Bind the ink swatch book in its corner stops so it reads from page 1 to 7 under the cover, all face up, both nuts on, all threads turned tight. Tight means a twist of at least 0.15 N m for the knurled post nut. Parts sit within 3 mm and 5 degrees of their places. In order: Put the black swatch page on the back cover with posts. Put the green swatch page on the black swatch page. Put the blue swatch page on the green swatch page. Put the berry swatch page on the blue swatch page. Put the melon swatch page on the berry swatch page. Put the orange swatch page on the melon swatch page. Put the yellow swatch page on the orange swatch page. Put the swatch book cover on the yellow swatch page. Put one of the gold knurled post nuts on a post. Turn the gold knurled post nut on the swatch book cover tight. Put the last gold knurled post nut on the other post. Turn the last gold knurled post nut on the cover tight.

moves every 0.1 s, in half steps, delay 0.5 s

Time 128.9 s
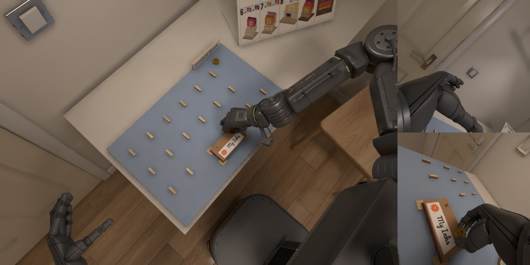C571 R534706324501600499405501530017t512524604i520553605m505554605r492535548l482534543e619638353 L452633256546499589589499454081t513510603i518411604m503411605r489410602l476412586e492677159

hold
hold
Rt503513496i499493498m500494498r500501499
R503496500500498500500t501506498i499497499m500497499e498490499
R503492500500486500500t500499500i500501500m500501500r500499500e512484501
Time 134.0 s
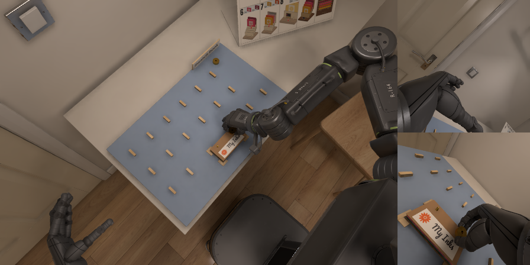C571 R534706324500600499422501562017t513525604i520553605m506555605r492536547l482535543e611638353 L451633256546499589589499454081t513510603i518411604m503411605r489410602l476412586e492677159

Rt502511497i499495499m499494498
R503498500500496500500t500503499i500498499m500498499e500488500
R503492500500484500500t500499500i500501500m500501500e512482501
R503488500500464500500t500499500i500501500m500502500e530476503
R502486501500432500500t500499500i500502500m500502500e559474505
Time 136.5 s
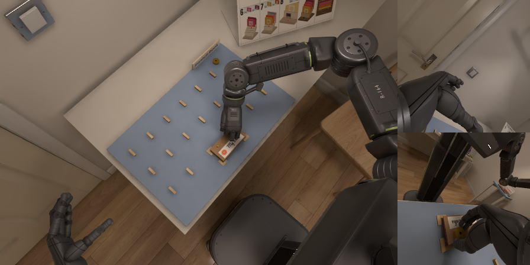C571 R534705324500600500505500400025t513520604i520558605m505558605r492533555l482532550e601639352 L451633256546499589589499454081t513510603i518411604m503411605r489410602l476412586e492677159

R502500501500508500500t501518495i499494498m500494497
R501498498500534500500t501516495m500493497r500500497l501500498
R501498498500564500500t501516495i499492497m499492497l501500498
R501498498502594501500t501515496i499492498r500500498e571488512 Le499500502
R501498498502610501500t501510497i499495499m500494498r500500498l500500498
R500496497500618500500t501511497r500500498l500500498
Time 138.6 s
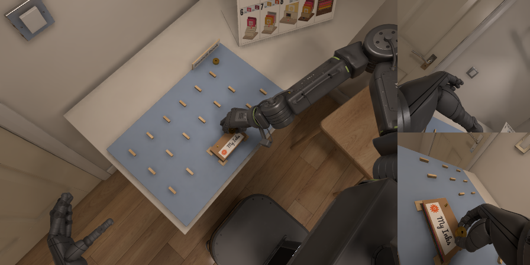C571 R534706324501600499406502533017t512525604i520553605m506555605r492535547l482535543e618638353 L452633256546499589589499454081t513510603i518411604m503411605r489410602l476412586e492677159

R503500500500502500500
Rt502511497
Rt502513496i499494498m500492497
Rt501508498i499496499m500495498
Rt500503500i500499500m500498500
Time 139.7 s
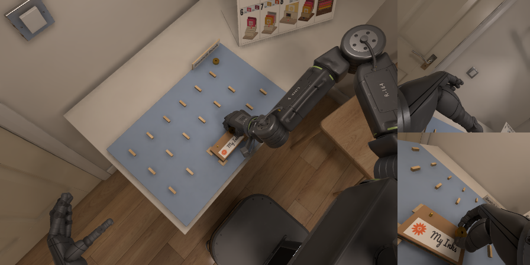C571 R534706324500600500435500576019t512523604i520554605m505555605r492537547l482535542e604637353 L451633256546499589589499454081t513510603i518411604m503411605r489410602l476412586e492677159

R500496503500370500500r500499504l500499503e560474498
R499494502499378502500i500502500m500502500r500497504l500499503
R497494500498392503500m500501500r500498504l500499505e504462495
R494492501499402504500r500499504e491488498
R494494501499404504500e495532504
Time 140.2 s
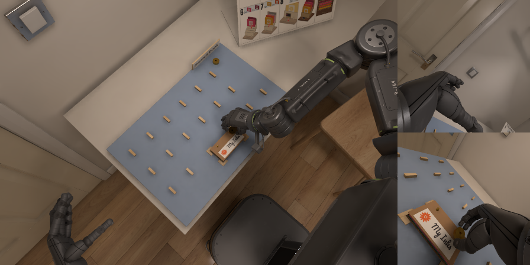C571 R534705324501600500410501544028t512519604i520559605m505560605r492536548l482534543e612633353 L452633256546499589589499454081t513510603i518411604m503411605r489410602l476412586e493677159

R497496500498398503500
R504498498498388503500r500500501l500500501
R505498496496378502500
R505500496496370502500e424540497
R502502497497366500500t500501500m500499500e403522491
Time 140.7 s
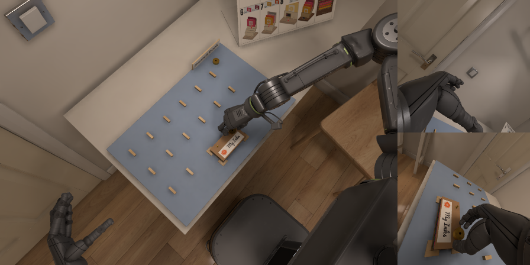C571 R534704324502600501406502466032t512517604i520561605m505562605r492534554l482532549e618626353 L452633256546499589589499454081t513510603i518411604m503411605r489410602l476412586e492677159

R502504497499380502500t500505500i500495500m500495500
R502508497499406502500i500491500e420506486
R503508500500440500500t500504500i500496500m500495500
R504506501t500504500i499496500m500495500
Rt500503499i499499500m500499499
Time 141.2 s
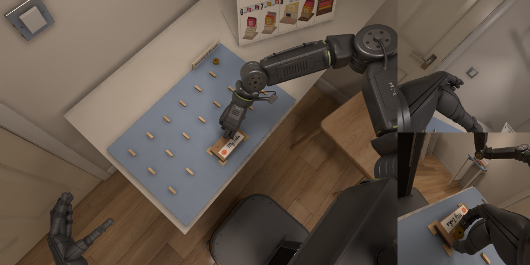C571 R534704324501600500461501408032t512517604i520562605m505562605r492534555l482532550e612637353 L452633256546499589589499454081t513510603i518411604m503411605r489410602l476412586e492677159

Rt501509497i499496499m500497498r500500498l501501498
Rt502514496i499494498m500495498
Ri499493498r500500497
R503500500500506500500t502514496i499492498m500494498l500500498
R503498500500530500500i499491498m500493498r500500498
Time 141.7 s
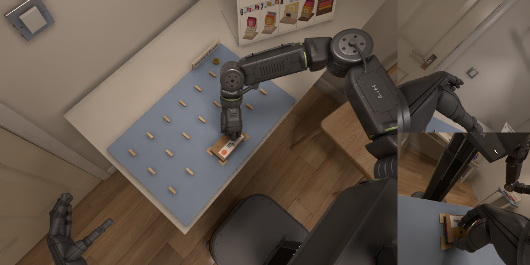C571 R534706324500600499512499401020t512522605i520555605m505555605r492534555l482532550e598639351 L451633256546499589589499454081t513510603i518411604m503411605r489410602l476412586e492677159

R501498498500562500500t502515496r500500498l500500498
R501498498502590501500r500500498l501501498e570490514
R501498498502610501500t502516495r500500498
R501498498502618501500r500500498l500500498e578470507
R500498500499620502500
R500498500499616502500
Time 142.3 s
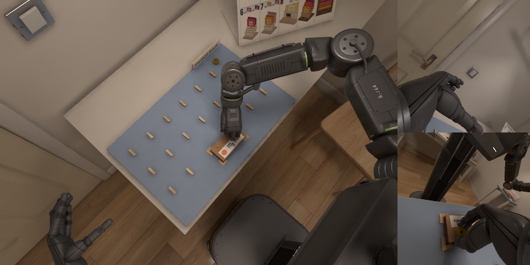C571 R534706324501600500505500400017t512524604i520554605m506554605r492534552l482533547e598639351 L451633256546499589589499454081t513510603i518411604m503411605r489410602l476412586e492677159

R500498500499608502500t503516495i499491497r500501499l500501499e540462498
R501498498499604502500e527472498
R501500498499602502500
R501500498499604502500
R501500498500610503500r499501499
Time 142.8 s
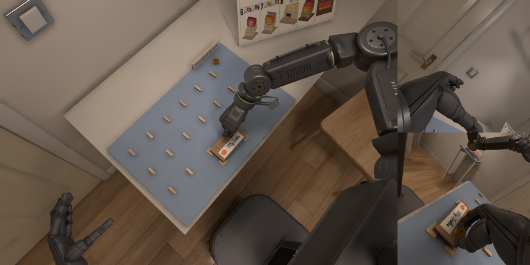C571 R534706324501600501434502425017t512524604i520554605m506554605r492534549l482534544e613635353 L452633256546499589589499454081t513510603i518411604m503411605r489410602l476412586e492677159

R502500501500618503500
R502500501502624504500e460546502
R502500501502620504500
R503502500502608504500e417512497
R503502500502586501500t505516495m499493497r500501499e416490494 Le499500502
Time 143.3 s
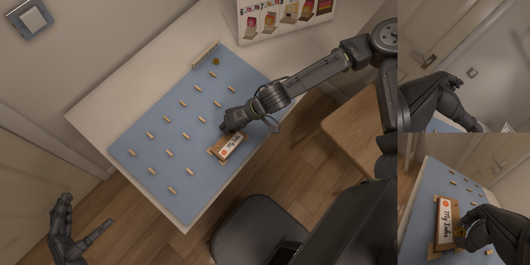C571 R534706324502600500401502488017t511524604i521553605m506554605r492535548l482535543e619631353 L452633256546499589589499454081t513510603i518411604m503411605r489410602l476412586e492677159

R503502500503554500500
hold
hold
hold
hold
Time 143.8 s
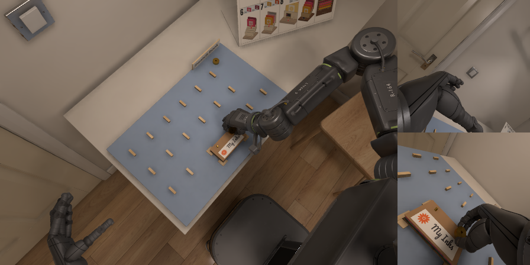C571 R534706324500600499423500563017t511524604i521553605m506554605r491535547l482535543e612639353 L452633256546499589589499454081t513510603i518411604m503411605r489410602l476412586e492677159

R503500500t502510498i499494499m500496499e497494500
R503498500500498500500t500502500i500499500m500499500e496482499
R503494500500484500500t500499500i500501500m500501500
R503490500500466500500t500499500i500501500m500501500
R502488501498432499500t500498500i500502500m500502500
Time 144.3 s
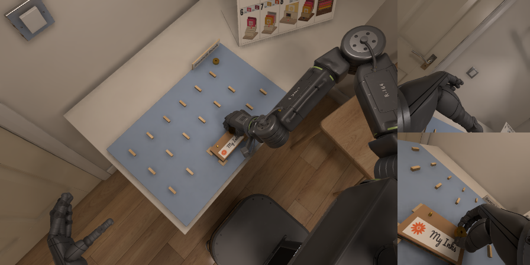C571 R534706324500600500434500576017t513524604i521554605m505553604r491536547l482535543e605637353 L452633256546499589589499454081t513510603i518411604m503411605r489410602l476412586e492677159

R502490501500400500500t500498500i500502500m500503500e576474503
R500492503500378500500t500495500i500506500m500506500r500499502l500500501e576468500
R500494503500370500500i499505500r500499503l501498503e560474498
R499494502499378502500r500497504l500498504
R497494500498390503500r500499505l500499502e504466495
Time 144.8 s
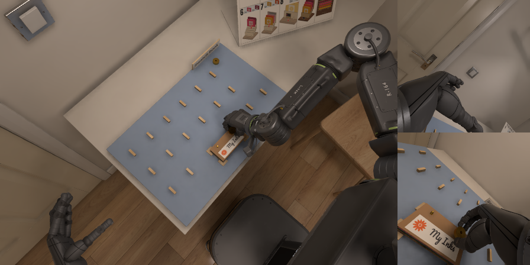C571 R534705324500600500427500568021t512522604i521556606m505555605r491536547l482535543e606635353 L451633256546499589589499454081t513510603i518411604m503411605r489410602l476412586e492677159

R493494502499402504500i500501500l500500501e491488498
R494496501500404503500r500501503l501500501e492532504
R498498499499400502500r500500502
R504498498499388502500l500500501
R505498496496376502500r500500501l500500501
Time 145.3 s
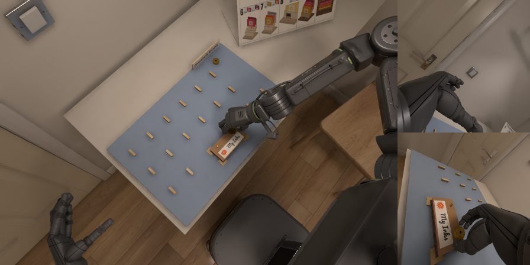C571 R534705324502600500400502492032t512517604i520561606m505562605r491534551l482533546e619629353 L452633256546499589589499454081t513510603i518411604m503411605r489410602l476412586e492677159

R505500496496368502500r500500501l500500501e424540497
R504500495496366502500i500498500l500500502e403520491
R502504497497382500500t500505500i500494500m500495500
R503508500499408502500
R503510500500440500500i500494500m500495500
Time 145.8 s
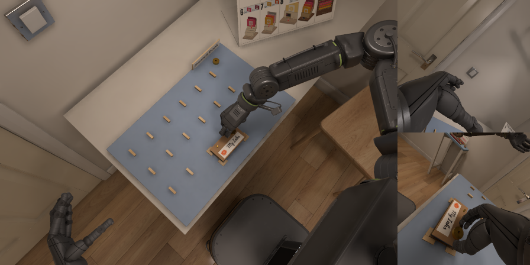C571 R534704325502600501430502429032t512517604i520562606m505562605r492534555l482533548e617633353 L452633256546499589589499454081t513510603i518411604m503411605r489410602l476412586e492677159

Rt500504500i500495500m500495500
Rt500504500m500496500
Rt500502500i500499499
Rt501506499i499495499m500498499r500500499
Rt501513496i499492497m500495497r500500497l501500498
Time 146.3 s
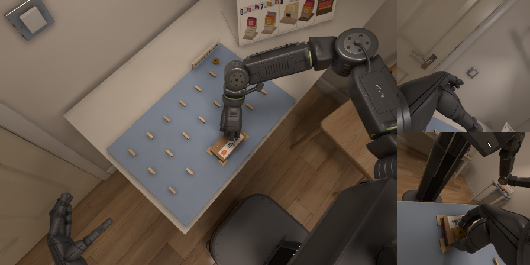C571 R534705324500600499504499400024t512521604i520557606m505557605r492534556l482533550e601639352 L451633256546499589589499454081t513510603i518411604m503411605r489410602l476412586e492677159

Ri499492498
Rm500495498
R503500500500518500500i498492498r500500498l501500498e510494503
R503498500500546500500r500500498
R503498500500576500500t502512497r500500498l500500498
R503498500502600501500r500500498l500500498e577486514
R501498498502614501500t503513496i499492497m500495498r500500498
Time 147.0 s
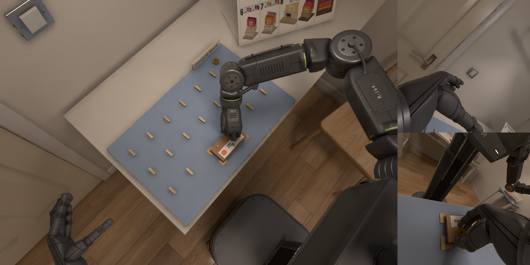C571 R534706324500600500513500401017t512524604i521554605m505554604r492534553l482533548e598640351 L451633256546499589589499454081t513510603i518411604m503411605r489410602l476412586e493677159

R500498500500620503500t504515495i499491497m500494498r500500498l500501498e572466505
R500498500499620502500t504516495i499490497m499493498r500501498
R500498500499616502500i498491497e547456498
R500498500499610502500l500501499e532470497
R501498498498604503500
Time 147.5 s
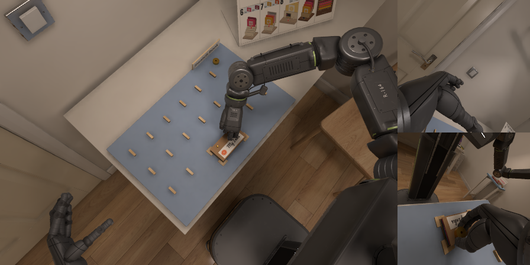C571 R534706324501600500479501402017t511524604i520554606m505554605r492534551l482533546e605638353 L451633256546499589589499454081t513510603i518411604m503411605r489410602l476412586e492677159

R501498498498602503500
R501500498500608503500i498490497m500495498r500501499
R503500500500616503500
R502500501502622504500
R502500501502624504500e443540502
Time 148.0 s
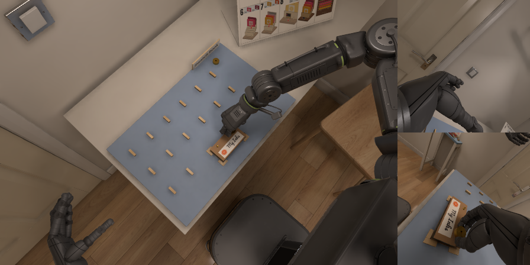C571 R534706325502600501414502449016t512524604i520554605m504553605r492534548l482534544e617631353 L452633256546499589589499454081t513510603i518411604m503411605r489410602l476412586e492677159

R501500498500614503500e420518499
R501500498502596501500e408492495
R501500498502566501500
R503500500
hold
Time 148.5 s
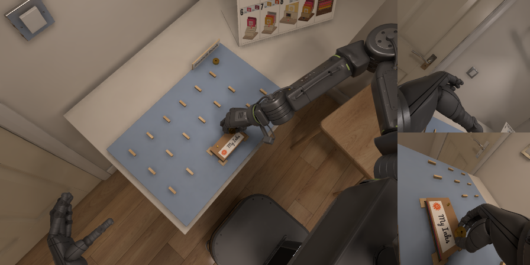C571 R534706324502600500403502523016t511524604i520554605m504553605r492535547l482535543e619637353 L452633256546499589589499454081t513510603i518411604m503411605r489410602l476412586e492677159

hold
Rt504510498i499492498m501497499r499501499
hold
hold
Rt503509497i499493498e491490498
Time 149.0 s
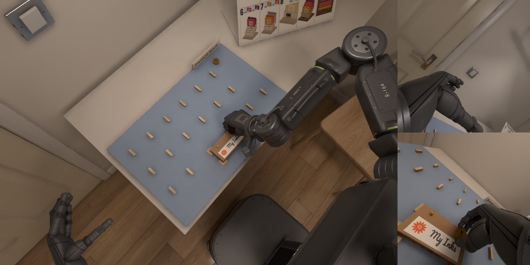C571 R534706324499600499433500574017t511524604i520554605m504553605r492535547l482535543e606638353 L451633256546499589589499454081t513510603i518411604m503411605r489410602l476412586e492677159

R503498500501498498500t501504499i499497499m500499499
R501492498500484500500t500499500i500501500m500501500e506478499
R503488500500466500500t500499500i500501500e530478503
R502488501500432500500t500498500i500502500m500502500e559478505
R502490501500400500500t500498500i500502500m500502500e578470504
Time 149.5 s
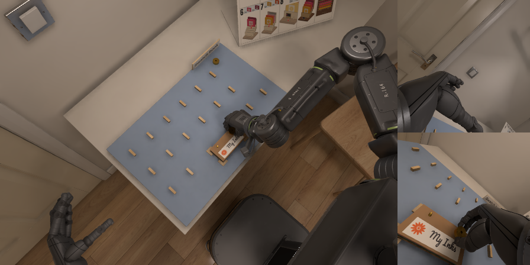C571 R534706324500600500434500576017t512524604i520554606m505553605r491536547l482535543e605638353 L452633256546499589589499454081t513510603i518411604m503411605r489410602l476412586e492677159

R502492501500378500500t500495500i500506500m500505500r500499501l500500501e576468500
R502496501500370500500m500506500r500499503l500500502e560478498
R499494502499378502500r501497504l500499503
R496494502498392503500t501498500r500499505l501498505e505468496
R495494504499402504500e491490498
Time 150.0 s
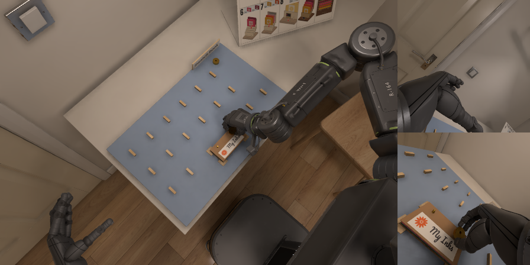C571 R534705324501600500419501558022t512522604i520556606m505556605r491536547l482535543e609635353 L451633256546499589589499454081t513510603i518411604m503411605r489410602l476412586e492677159

R496496502500402503500r500500502l500500502e495532504
R498498499500394503500r500500502l500500502
R502498497497384500500
R505498496496374502500r500500502
R505500496496368502500e424534497
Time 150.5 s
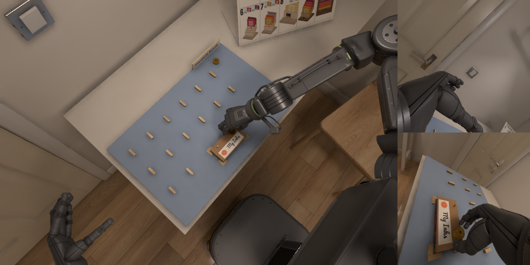C571 R534705324502600500402502478033t512517604i520562606m505562605r492534552l482533547e619628353 L452633256546499589589499454081t513510603i518411604m503411605r489410602l476412586e492677159

R504502495496366502500i500497499m500499500e406518491
R502504497497384500500t500506500i500493499m500495500
R502508497497410500500t500509500e420502486
R503508500500444500500t500504500m500495500e443498489
R504506501t500503500i500496500m500495500
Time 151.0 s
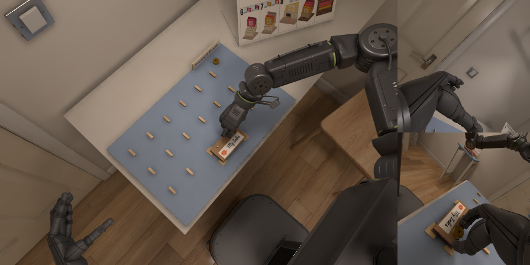C571 R534705325501600501446502416033t513517604i520562606m505562605r492534555l482533550e615636353 L452633256546499589589499454081t513510603i518411604m503411605r489410602l476412586e492677159

Rt500499500i499501500m500498500
Rt500506499i499499500m500498499
Rt501512497i499496499m500496498r500500498l501500498
hold
Rt501509498r500500497
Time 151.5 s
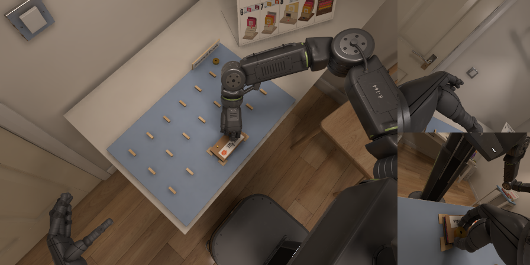C571 R534706324500600499511499401021t513522604i520556605m505557605r492534555l482533550e599639352 L451633256546499589589499454081t513510603i518411604m503411605r489410602l476412586e492677159

Rt501510497l501500498
R503500500500520500500i499495499m500495498r500500498
R501500498500548500500t501512496i499494498m500494498r500500498l500500498
R501498498500580500500i499493498r500500498l500500498e560492513
R501498498500602500500t501513496m500494498r500500498
R501498498500614500500t502514496m500494498r500500498l500500498e580474508
R498498499500620503500t503515496i499493498m500493498r500501498l500501498
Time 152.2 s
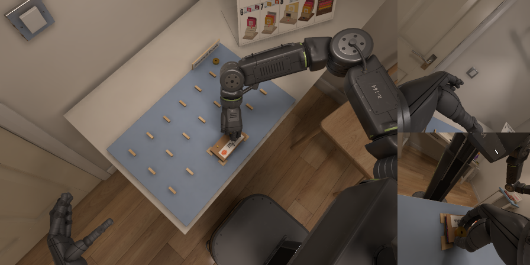C571 R534706324500600500513500401018t513524604i520555605m505555605r492534552l483533548e598638351 L451633256546499589589499454081t513510603i518411604m503411605r489410602l476412586e492677159

R500498500500618503500t503516495i499492498m499492497
R500498500499612502500e544460499
R500498500499606502500i498492498r500501499l500501499e525462497
R501498498497600500500
R501498498498598503500
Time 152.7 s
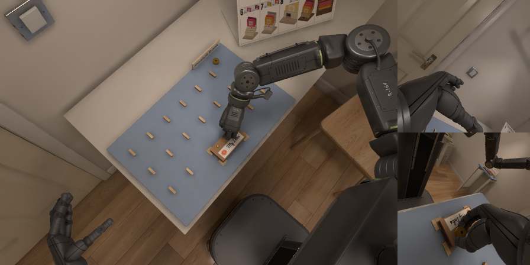C571 R534706324501600501461501408017t512525604i520554605m505555604r492533549l482533545e609636353 L452633256546499589589499454081t513510603i518411604m503411605r489410602l476412586e493677159

R501500498499604502500
R502500501500614503500i498491497m501493498r499501499
R500500503502622504500
R502500501502624504500e444544500
R500500500502614504500e423522499
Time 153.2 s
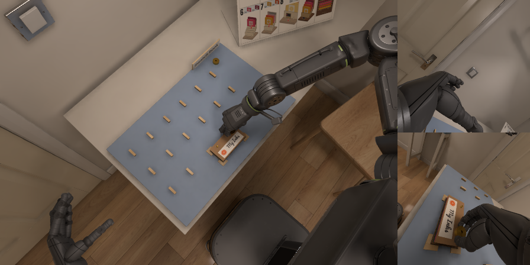C571 R534706324502600501407502462017t513525604i520555605m504554604r492535547l482535543e618629353 L452633256546499589589499454081t513510603i518411604m503411605r489410602l476412586e492677159

R501502498502598501500e409496493 Le499498502
R501502498502568501500e425482493
R502500501503538500500
hold
R502500501501506498500
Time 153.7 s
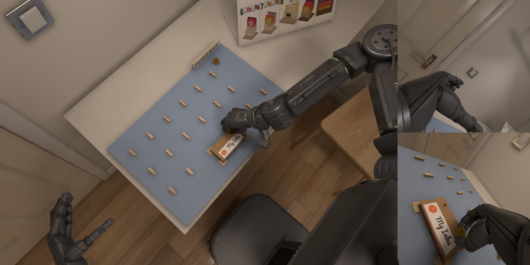C571 R534706324501600499407501538017t512525604i520555605m505554605r491536547l482535543e617638354 L452633256546499589589499454081t513510603i518411604m503411605r489410602l476412586e492677159

Rt505514496i499492498m499494498
Rt504511497i499494498m499496498
Rt504512497m500495498
R503502500t503513496i499493498 Lt502499500i500499500
Lt523485502i501495498m500495499r500499500
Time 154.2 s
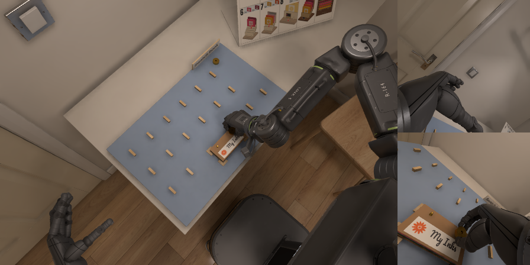C571 R534706324499600500434500575017t511525604i520554605m505554605r491536547l482535543e605636353 L451633256546499589589499454081t513510603i518411604m503411605r489410602l476412586e492677159

Lt545460494i502481490m500484497r499491497l499497498
Lt547437477i504473482m500474491r498480490l496494496
Lt520426463i504478483m500470484r497476486l492489491
Lt490440465i502488488m500478485l492488488
Lt480465480m500489491r498491493l495492492
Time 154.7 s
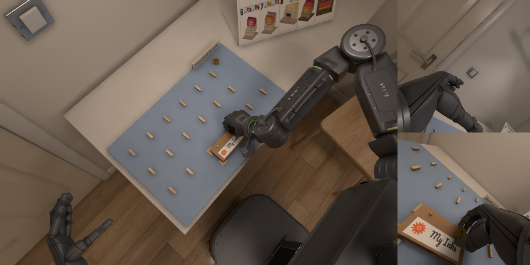C571 R534706324500600500435500576017t512524604i520555605m505554605r491536547l482535543e604636352 L452633256546499589589499454081t513510603i518411604m503411605r489410602l476412586e492677159

Lt491489493i500499499m500496496l497495495
Lt497502503i496512510m500512509r499501500
Lt495514509i492538520m500553518r501533515l500512509
Lt486525510i493563518m501582495r504571504l507546513
Lt477534503i497560507m502571464r506574473l513565491
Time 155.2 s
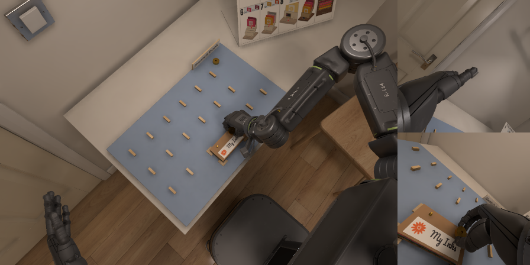C571 R534706324500600500435500576017t512525604i520555605m505555605r491536547l482535543e604636353 L452633256546499589589499454035t563428571i522384587m503375590r487385589l470403578e492677159

Lt475532495m502536460r505547455l511551467
Lt483522494i501515497l510521465
Rt504513497i498492498 Lt490512496i501505499m500501493l503503482
Lt495503497r500500496
R503500500t502508498i499495499m500497499 L512506504499500504500t497502498i500502499l500500498
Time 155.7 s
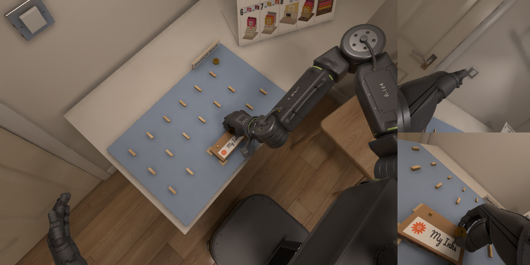C571 R534706324500600500435500576017t512525604i520555605m505555605r491536547l482535543e604636353 L452633256546499589589499454000t544428574i514421607m503428604r487420601l469417586e492677159

Rt500501500i500499500m500499500 L532522517497502510500
R503496500500494500500t500499500i500501500m500501500e504490501 L555542530494504518500
R503492500500480500500t500499500i500501500m500501500e514484501 L578558542489506527500
R502488501500456500500t500498500i500502500m500502500e539476505 L590568547486506535500
R502488501500424500500t500498500i500502500m500503500e562472505 L595568547484508541500
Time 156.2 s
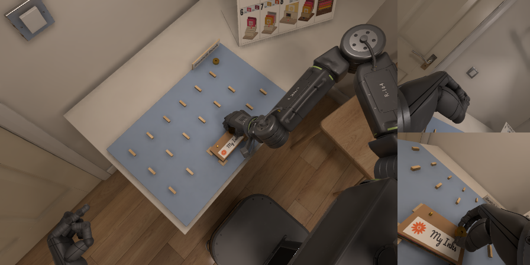C571 R534706324500600500435500576017t513525604i520555605m505554605r491536547l482535543e604636353 L452633256546499589589499454000t519461569i515459605m505463563r492467556l481468551e492677159

R502492501500396500500t500495500i500504500m500505500r500500501l500500501 L591566545484508543500
R500494503500378500500t500495500i500504500r500499503l500499503e577476501 L586562543483510545500
R499496502500376500500r500498506l501498505e563490500 L577556541484510543500
R499494502499384502500l500499503e532486497 L568550537485508539500
R497494500498394503500m500501500r500500502e511482499 L561544532488508536500
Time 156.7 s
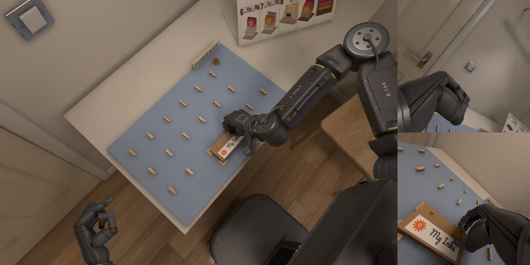C571 R534706324500600500428500569022t512522604i520557605m505557605r491536547l482535543e606634353 L462642262547510588587509452000t518463567i514460604m505463563r492466556l481468550e495680158

R496494502498400503500i500501500r500500502l500500501e497504500 L556540528487506533500
R496496499498402503500e495536504 L556540528486506535500
R498498499498398503500l501500501 L558542529486506535500
R502498497498388503500r500500502l501500501 L561544532485508539500
R504498495498378503500l500500501 L566546533484508541500
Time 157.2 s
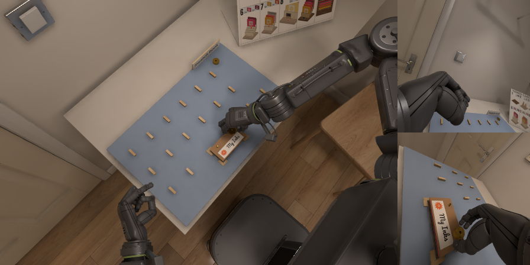C571 R534705324502600501400502498032t512517604i520561605m505562605r491534552l482533547e619630353 L479655271545533583579528445000t518463567i514460604m505463563r492466556l481468550e498683158

R504500495499372502500l500500501e420534496 L570550534484510543500
R504502495497376500500l500500501e410518492 L572550535484510543500
R502506497497398500500 L573552536484510543500
R503510500499426502500 L569548535485508539500
R503510500500456500500 L550534523489506527500
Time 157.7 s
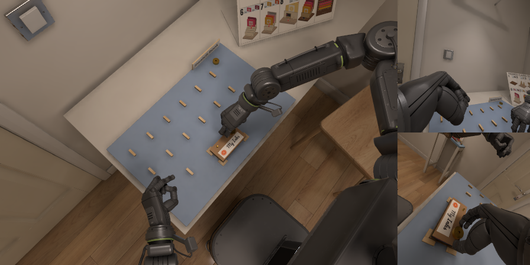C571 R534705325501600501426502433033t512517604i520562605m505562605r491534554l482533548e617635353 L490665277538551577567541439000t518463567i514460604m505463563r492466556l481468550e498687163

L529516512
L510504503498502506500
Rt500503500i500497500m500497500
Rt500509500i500491500m500491500
Rt501503500i499498500m500499500
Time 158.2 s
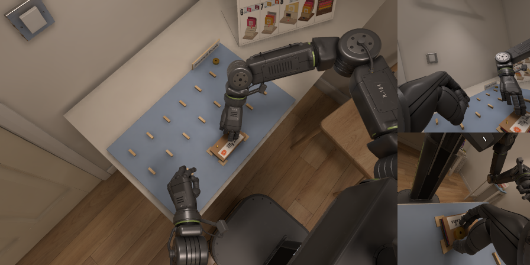C571 R534706324500600499495499400033t512517604i520562605m505562605r491534555l482533549e602640352 L503676284524569568549552430000t518463567i514460604m505463563r492466556l481468550e500694172

Rt501513497i499494498m500495498r500500499l501500499
Rt500503500i500495500m500499500r501500500l501500501
Rt500498501i500497501m500501501r500500501
Rt501507498i499498499m500497499r500500499l500500501
Rt502519493i499494497m500491497r500500498l500500498
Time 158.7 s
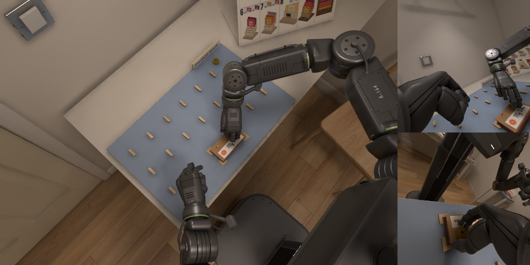C571 R534706324500600500504500400026t512520604i520559605m505559605r491534555l482533549e600641352 L507678286521572566545553428000t518463567i514460604m505463563r492466556l481468550e501696175

Rt502520493i499493497 L507504500499500502500
Rt501514495i499494498m499494497r500500497 L529520512493502515500
Rt502516494i499493498m499492497l501500498 L553540526491504528500
Rt502517494r500500498 L574554539487506540500
Rt502519493i499491498m500490497r500500498l501500498 L581566545484508543500
